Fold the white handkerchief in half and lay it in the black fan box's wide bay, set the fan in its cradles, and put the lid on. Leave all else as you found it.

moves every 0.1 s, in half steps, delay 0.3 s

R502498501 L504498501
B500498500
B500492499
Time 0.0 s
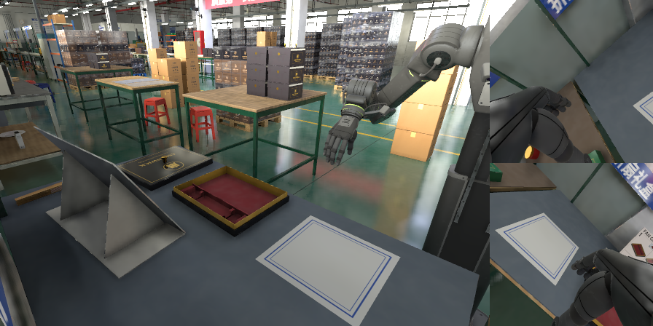C524 R572580431500600500433500426081t513490603i518589604m503590605r489590602l476588586e630561505 L591546331500600500567500574080t513510603i518411604m503410605r489410602l476412586e676485320

B500483499
B500473498
B499465498
L495500507 B499458497
B499451496
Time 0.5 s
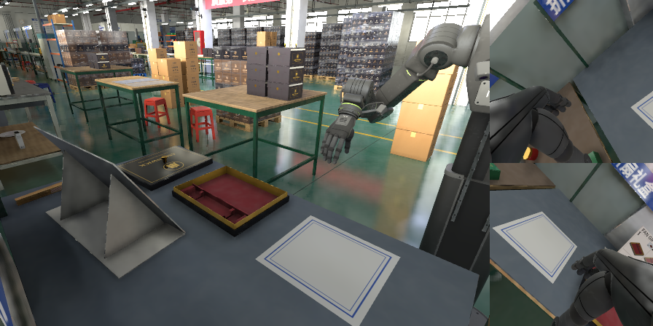C524 R570580434500600500433500426081t513490603i518589604m503590605r489590602l476588586e627561507 L588546333500600500567500574080t513510603i518411604m503410605r489410602l476412586e673484322

B499445496
R502500501 B499441496
B499438496
B499435495
B499434495
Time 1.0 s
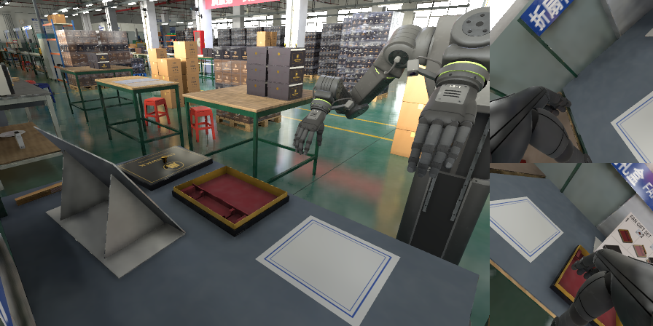C524 R552580452500600500432500427081t513490603i518589604m503590605r489590602l476588586e612561523 L569546352500600500568500573080t513510603i518411604m503410605r489410602l476412586e656485338

B499435495
B499437496
B499439496
B499443496
B499449496
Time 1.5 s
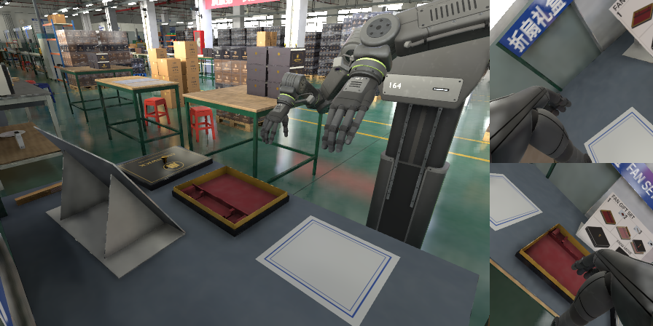C524 R528580477500600500431500428081t513490603i518589604m503590605r489590602l476588586e590561547 L543546377500600500569500572080t513510603i518411604m503410605r489410602l476412586e630485361

B499456497
B499463497
B499470498
B500479498
B500488499
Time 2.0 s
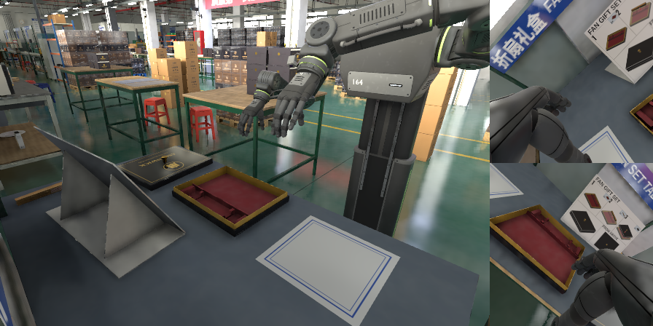C524 R509580498500600500430500429081t513490603i518589604m503590605r489590602l476588586e571562567 L523546397500600500570500571080t513510603i518411604m503410605r489410602l476412586e609485381

hold
hold
hold
hold
hold
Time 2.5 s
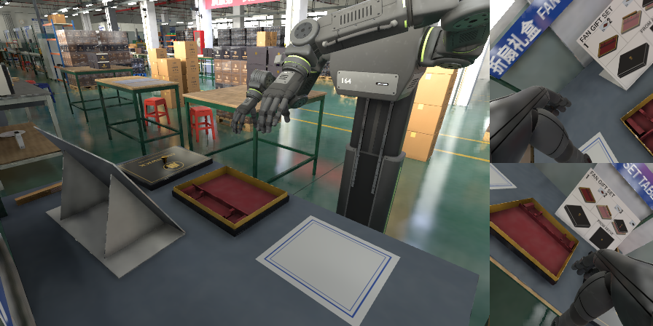C524 R504580504500600500429500429081t513490603i518589604m503590605r489590602l476588586e565562574 L517546403500600500570500571080t513510603i518411604m503410605r489410602l476412586e602485388

hold
Lr500501500
Li501500500r500515501l500505502
Li502500500m501500500r500540492l503528506
Lm502500500r502553468l506550491
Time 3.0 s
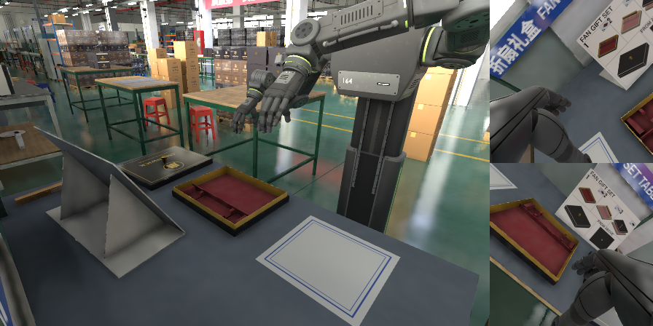C524 R504580504500600500429500429081t513490603i518589604m503590605r489590602l476588586e565561574 L517546403500600500570500571080t513510603i518411604m503410605r489410602l476412586e602485388

Lr502539454l506549467
Ll502528460
Lr501502482l501506474
Ll501498490
Lr500500498l500499497
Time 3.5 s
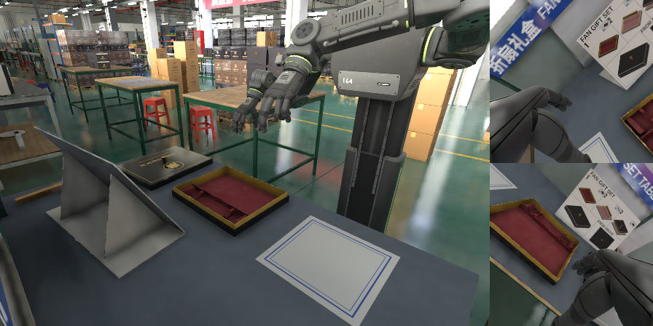C524 R504580503500600500429500429081t513490603i518589604m503590605r489590602l476588586e565561574 L518546403500600500570500571080t513510603i520411604m505410605r491466566l481467569e602485388

Rr500499500 Ll501500498
Ri501500500r500485501l500495502 Ll500500499
Ri502500500m501500500r501459492l503472506
Rm502500500r502447467l506450491
Rr502461457l506451467
Rr501484465l502473462
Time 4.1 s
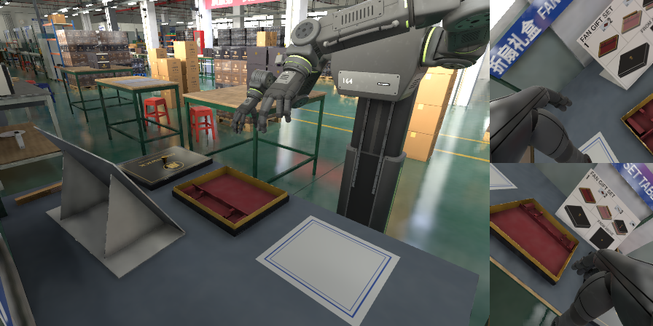C524 R504580503500600500429500429081t513490603i518589604m503590605r489586603l476587586e565561574 L518546403500600500570500571080t513511603i520411604m505410605r491466556l482467551e602485388

Rl501494474
Rr500499494l500502490
R503498497t500502501i500495501m500498500r500500496l500500496 L504500499t500498501i500505501m500502500
R505502485t500507501i500490501m500492500e484494505 L510506495t500493501i500511501m500508500
R509506467500498500500t500511501i500486501m500488500e465486509 L517514487t500489501i500514501m500512500
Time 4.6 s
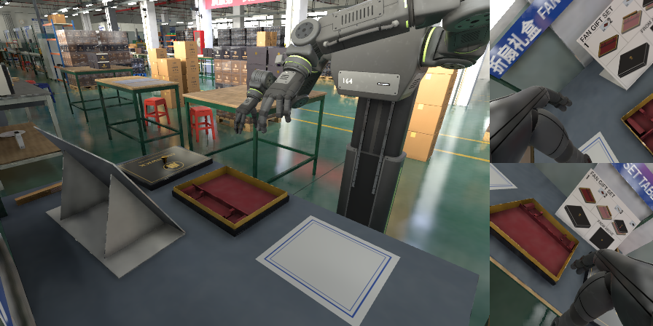C524 R504580503500600500429500429081t513490603i520589604m505590605r491534561l482532557e565561574 L518546403500600500570500571080t513511603i520411604m505410605r491466555l482467550e602485388

R515512438t500513501i500488500m500488500l501500499e433474511 L527528476500502500500t500488501i500512500m500512500
R524516413500496500500t500512500i500491500m500488500e404468503 L537540466500504500500t500488500i500504500m500512500
R534518389t500505500i500496500m500495500e378470485 L546552459500504500500t500494500i500504500m500505500
R541520376499496502500t500505500i500497500m500495500e366480460 L552558454500504500500t500495500i500504500m500505500
R542522373498496499500t500504500m500498500e367494431 L555562451500504500500t500496500i500502500m500502500
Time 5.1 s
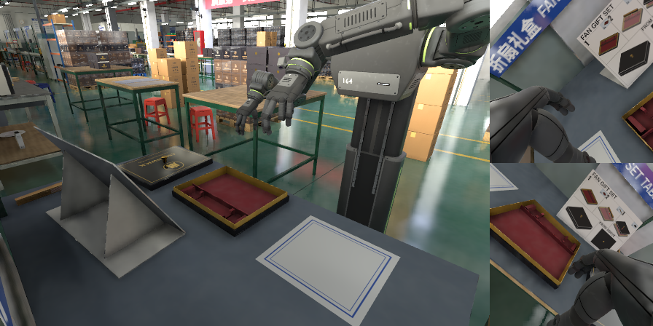C524 R505581499500600500430500429065t513500605i520575606m505579605r491534556l482532551e560560575 L519548401500600500571500571064t513500605i520425606m505422605r491466555l482467550e603485386

R540524372498496499500t500514499i500494499m500494499r500500498l500500498e384510407 L557562452500506500500t500484499i500507500m500508499r500500498l500500498
R538522371498496499500t499500500i501500500m500499500r501500500l500501500e401522388 L557562450t499500500i501500500m500501500r501500500l501500500
R539522368497494501500t500499500i500501500m500499500l500500501e397504376 L557564452500506500500t500502500i501500500r500500501
R540522366t500495500r500500501l500500501e387480368 L557564452t500506500i500498500r500500501l500500501
R537522367497494501500i500501500e386458359 L555564451500504500500m500499500
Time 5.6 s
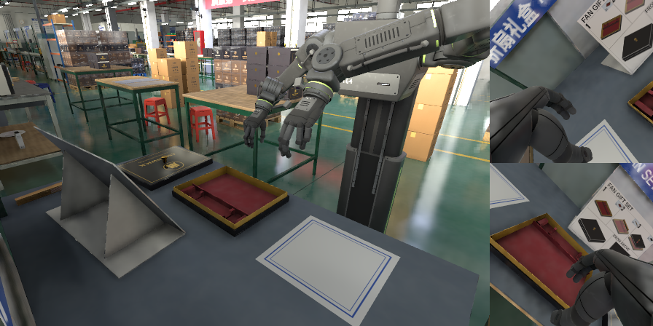C524 R512586475500600501432501427047t513510605i520569605m505570605r491534555l482533550e535557566 L529560392500600500573500569046t513489605i520430606m505430605r491466555l482467550e612491379

R535522368e403456352 L555564451500504500500
R532522369500496500500e431466349 L555562451500506500500
R535522368500494500500e460480351 L557562452
R537522367e489498354 L557562452500504500500
R538522365498494499500e512510362 L557564452500504500500
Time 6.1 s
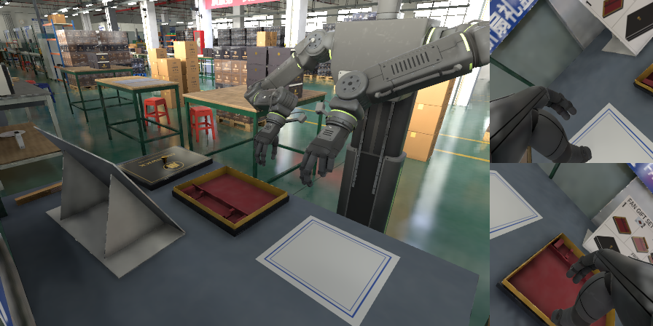C524 R520591448500600500434500425048t513509604i520570605m505569605r492534556l482533550e515555539 L540573382500600500575500566048t513491604i520431606m505430605r492466556l482467550e623497374

R540522366498494499500 L555562451500506500500
R538522365e526516412 L555564451e552548490
R540522366497494501500 L555562451499504502500e558554492
R540524366 L554564453499504502500e548552495
R540526366497496501500 L554566455499504502500e545548499
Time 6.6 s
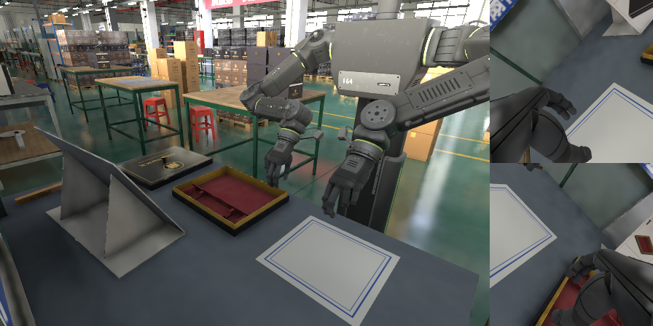C524 R527596421500600501437500423048t513509604i520570605m505569605r492534556l482533550e512554510 L551586372500600500577500563048t513491604i520430606m505430605r492466556l482467550e633504371

R538540384497496501500 L541576468500504500500e527556503
R534554408 L526582481e513560506
R527560440 L510576495
R521554465 L498562506
R512536485 L497538509
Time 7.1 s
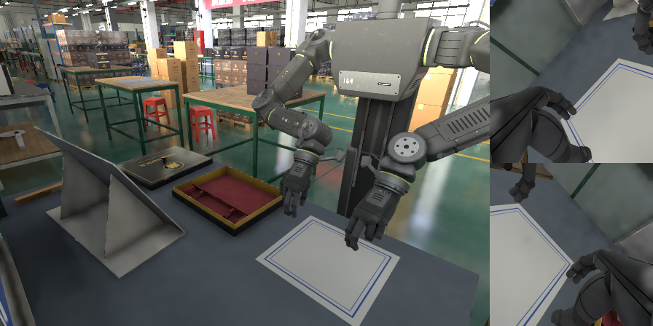C524 R534602394500600500439500421048t513509604i520570605m505569605r492534556l482533550e524555486 L561600363499600500579500561048t513491604i520430606m505430605r492466556l482467550e643514370

hold
L498504506
hold
hold
R501498503
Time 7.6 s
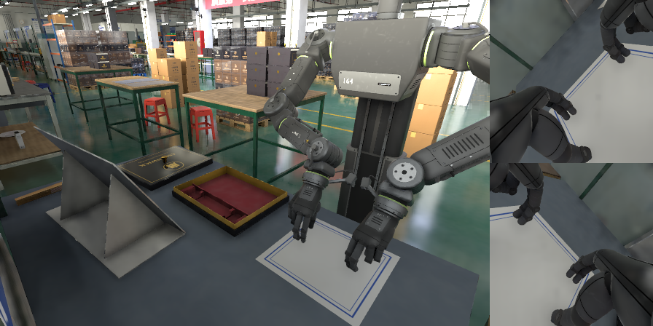C524 R538612386499600500440500420048t513509604i520570605m505569605r492534556l482533550e532557478 L562612362500600500580500560048t513491604i520430606m505430605r492466556l482467550e642523371

hold
L501498503
R501496504 L501496504
hold
R501496504
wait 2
R499514502 L499514502500502500500
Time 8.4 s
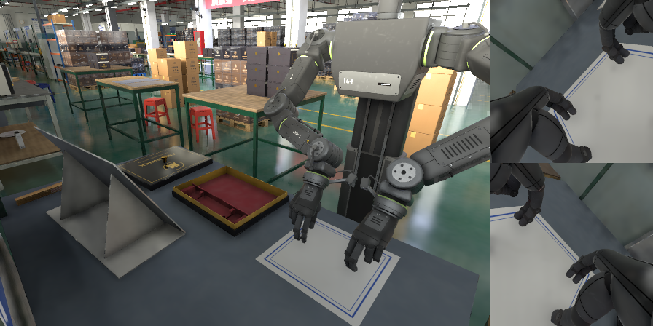C524 R539612386499600500440499420048t513509604i520570605m505569605r492534556l482533550e532557478 L562612362500600500580500560048t513491604i520430606m505430605r492466556l482467550e641523371

R499528502501498498500 L499528502
R497538501 L499536502498502499500
R499534502 L499532502
R499530502 L499528502
R501524503 L501522504
L501516503
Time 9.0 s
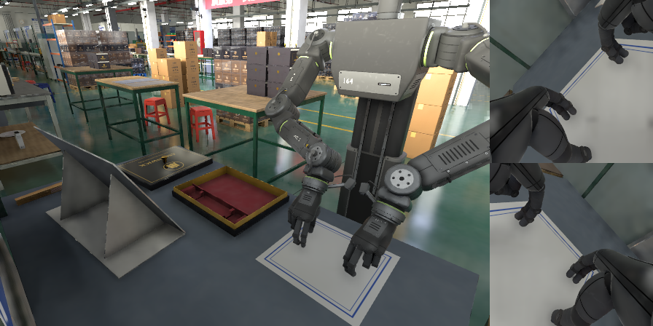C524 R538616386500600500440500420048t513509604i520570605m505569605r492534556l482533550e533558478 L562616362500600500580500560048t513491604i520430606m505430605r492466556l482467550e640525372

hold
R499504504
hold
R499504502500500500500
Lm500501500
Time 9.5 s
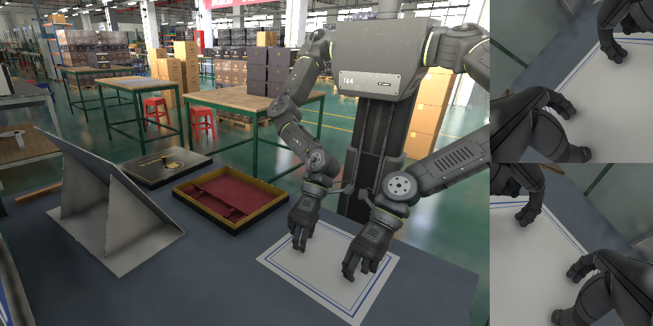C524 R538620386500600500440500420048t513509604i520570605m505570605r492534556l482533550e535559478 L562620362500600499580501559048t513491604i520430606m505430605r492466556l482467550e639528373

Rm500501501
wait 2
Rt500506500i500494500m500495500 Lt500494500i500505500m500506500
Rt500512500i500489500m500489500 Lt500488500i500511500m500511500
Ri500488500m500488500 Li500512500m500512500
Rt500512500i500488500m500501500 Lt501500500i500512500m500512500
Rt500511500i500495500 Lt500499500m500502500
Rt500506500i500495500 Lt501494499i499506499m500502499r500500499l501500499
Rt501503499i500498499m500496499 Lt501487498i499508498m500502499r500500497l501500498
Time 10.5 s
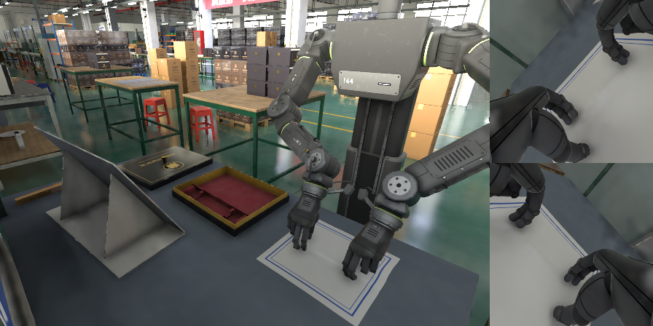C524 R538619386500600499440499420034t512516605i520559605m505565606r492534556l482533550e535559477 L562620362500600499580501559034t512485605i520437606m505441605r492466556l482467550e639528373

Rt501508498i499496499m500491499r500500498l500500499 Lt501485497i499509497m500505498
Rt501513497i499495499m500489499l501500498 Li499509498m500505499l501500498
Ri499495499m500493499r500500497 Lt500494499i499508499m500504499r500500498l501500498
Rm500496499l501500498 L501502503t500497500m500503500r500500498
Rt502512497i500497499m500497499r500500498l501500498 Lt499506503i501500501m500499502r500500503l499500502
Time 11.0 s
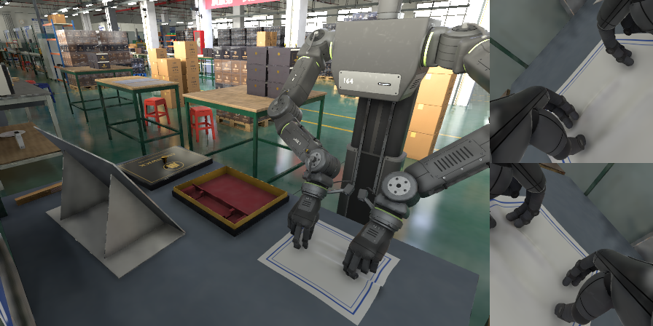C524 R538620386500600500440500420027t512518605i520552605m505562605r492534555l482533550e535559477 L562620362499600499580501560016t514474603i520443605m505447604r492466553l482467549e639528373

Rt501511498r500500498 Lt499503502i501498500m500499502
Rt501509498i500498500m500498500r500500498l500500498 Li500502500m500499501
Ri500498500m500498500r500500498l500500498 Lt500494499i500505499m500503499r500499499l500499499
R499500502500500500500t501507498i500498500m500498500r500500498 L499500502500500500500t501491497i499507499m500505498r500500497
Ri500497500m500498500r500500498l500500498 Lt501490497i499507498m500505498l501499498
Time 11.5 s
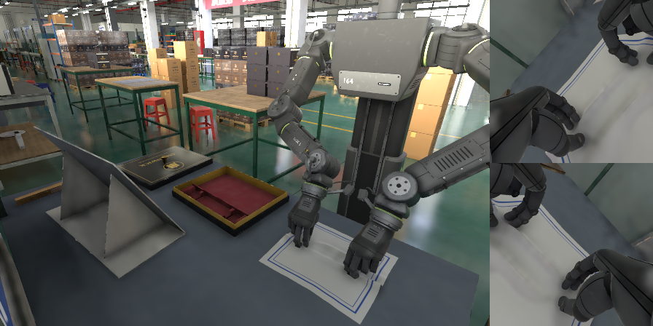C524 R538620386500600500440500420011t513528603i519547603m505555603r492533552l483533547e535559477 L562620362499600499580501560014t513473604i520445605m505449605r492466555l482467549e639528373

Rm500498500r500501498 Li499507499m500504499r500500498l501499498
Rt500502500i500498500m500498500l500501499 Li500505499r500500498
Rt500502500i500497499m500498500l500501499 Lr500500498l500500498
Rt500502500m500498500r500501499 L501498503t498510503i501497501m500494502r500500502l500501502
Rt499493503i501507501m500500502r500499505l500499505
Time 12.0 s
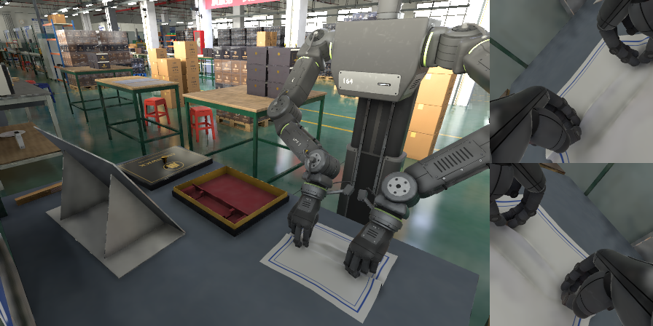C524 R538620386500600500440500420002t514534601i519545604m505552603r492534549l482533544e535559477 L561620362499600499580501560000t514463601i519450604m505454603r492466552l482466547e639528373

Ri501509502l500499505 Lt499509503
Rt499493502i500511502 Li500497501r500500502
Rt500495501i500509502r500500502 Li500497501l500500501
Rt500496501r500500502l500500501 Li500499500r500500502
R499494502t500491501i500512501m501507501l500500501 L499492502t500507500i500493500m500494500l500500501
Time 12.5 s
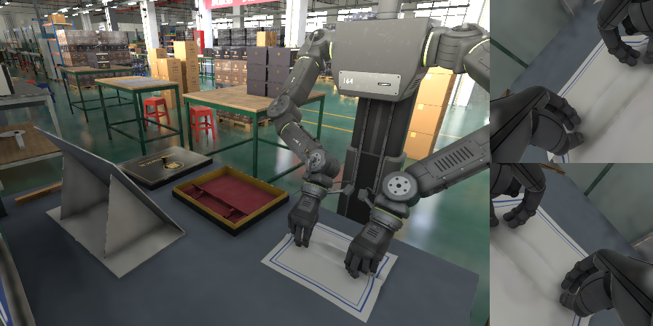C524 R538620386500600500440500420007t513531604i520549604m505551605r492533553l482533548e535559478 L562620362499600499580501560010t512472604i520449605m505449605r492466554l482467549e639528373

R499482502t500484501i500519500m501514501r500501502l500500502 L499480502t500515500i500486500m500489500
R497470503500502500500t500477499i499525498m501521499 L503468499500498500500t500520500i500484500m500484500
R495462509500504500500t500485499i500515498m500516499 L508460496500496500500t500515500i500487500m500486500
R488464517500508500500t500493499i500503500m499507499 L514464490500492500500t500508500
R483476524500510500500t500499500i501496501 L520476486500490500500
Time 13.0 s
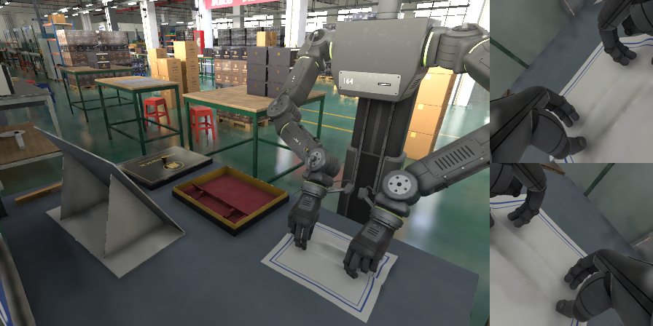C524 R538618386500600500440500420032t512518605i520565606m506561606r492534555l482533550e535559478 L562618362500600499580501560028t513481604i520439606m505441605r492466556l482467550e639528373

R478488526500512500500 L524488481500486500500
R476496528500514500500 L524496479501486498500
R476498528500514500500 L527498478501486498500
R476498528500514500500 L527498478501486498500
R481498523500512500500 L520498484500488500500
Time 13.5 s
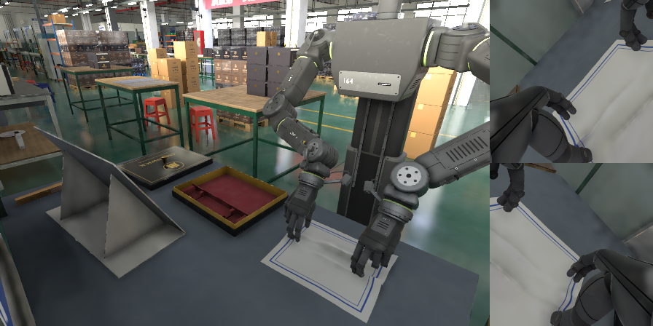C524 R535613389500600500436500423051t513507604i520571605m505571605r492534556l482533550e532558480 L565613359499600499576501565050t512493604i520429605m505430605r492466556l482467550e643524371

hold
R495500509
hold
hold
L501498503
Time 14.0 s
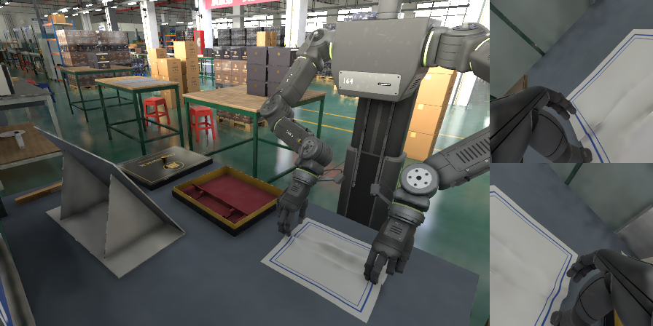C524 R532613393500600500430500429051t513507604i520571605m505571605r492534556l482533550e530559484 L569613355500600500571500571050t512493605i520429605m505430605r492466556l482467550e646524371

R502500501t500498500i500502500m500502500 L501500504t500502500i500498500m500497500
R510504491500494500500 L493504514500506500500
R520508479499488502500 L484510528500512500500i500498500
R530514468499482502500 L473516541500520500500
R535518461497478501500 L468520548498522499500
R528520467498482499500e521492469 L475522542499518502500
R520522479498488499500e516494478 L483522530499512502500
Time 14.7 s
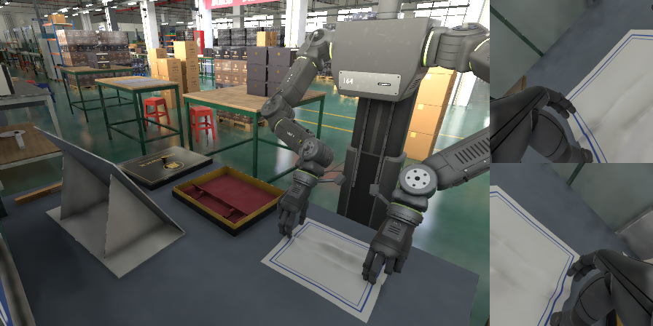C524 R532614392500600500431500427054t513506604i520572605m505573605r492534556l482533550e531559483 L568614357500600500572500569054t512494605i520428605m505427605r492466556l482467550e646524371

R509520493 L492522516
R504520499 L497520508
R501514503 L501514504
hold
hold
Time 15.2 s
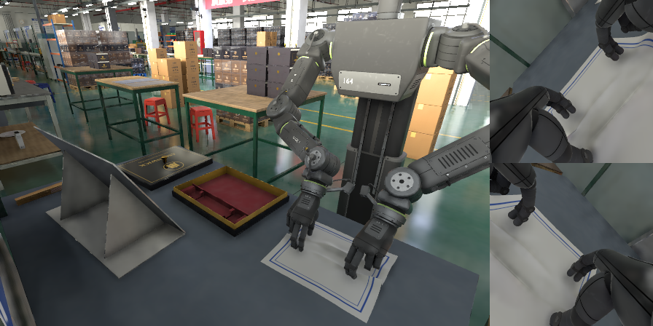C524 R538618386500600500439500420055t513506604i520573605m505573605r492534556l482533550e535558478 L563618363499600500580501560055t512494605i520427605m505427605r492466556l482467550e642528373

Rm501500501
R499504502 Lt501501500
Rt501499501
hold
Lt502501500
Rt500506500i500493500m500495500 L499504502t501494500i500505500m500506500
Rt500510500i500488500m500489500 Lt501488500i500511500m500511500
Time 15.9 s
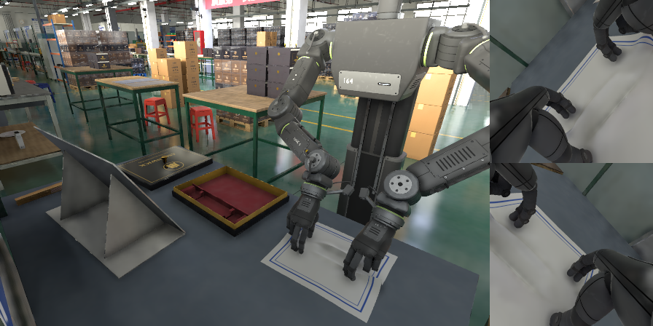C524 R538620386500600499440499420055t512505604i520573605m505573605r492534556l482533550e535559477 L563620364499600500580501560054t512494604i520427605m505427605r492466556l482467550e641529373

Ri500488500m500488500 Lt501487500i500512500m500512500
Rt500499500i500488500m500497500 Lt501496500i500512500m500512500
Rt501499500i500491501 Lt501501500i500513500m500512500
Rt501504499i499500500m500498499r500500499l501500499 Lt501499500i500507500m500504500
Rt501511499i499500499m500494499r500500497l501500498 Lt501493499i499505498m500501499r500500499
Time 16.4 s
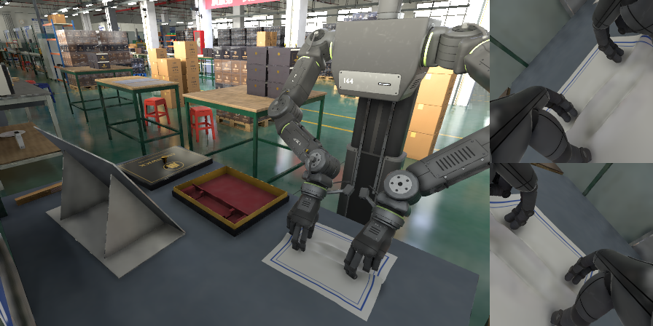C524 R538619386500600499440499420043t512508605i520561605m505567606r492534556l482533550e535559477 L563620364499600500580501560043t512491605i520435606m505436605r492466556l482467550e641529373

Rt501515498i499498498m500491498 Lt501486499i499507498m500502499r500500497l500500498
Ri500496499m500493499l501500498 Lt501485498i499509498m500504498
Rt501514498i500496499m500495499r499500498l500500498 Ll501500498
Rt501512499i500496500m500497500r499500498 Lt501487498i500504499m500504499r500500498l501499498
Rt501511499i500496500m500497500r500500498l500500498 Li500503499r500500498
